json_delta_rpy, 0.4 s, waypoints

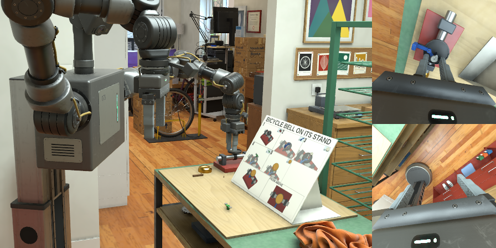R 367 -407 1253, 0 0 -100, 0 -100 0, 110. L 515 507 962, 0 0 -100, 64 -77 0, 28. Base. Camera 570 -1373 1477, -13 97 -22, 99 14 2

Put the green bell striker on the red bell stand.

{"right": {"position": {"x": 0.1, "y": 0.0, "z": 0.0}}, "left": {"position": {"x": 0.8, "y": -22.5, "z": 48.7}, "rotation": {"roll": 0.0, "pitch": 0.4, "yaw": 3.5}}}
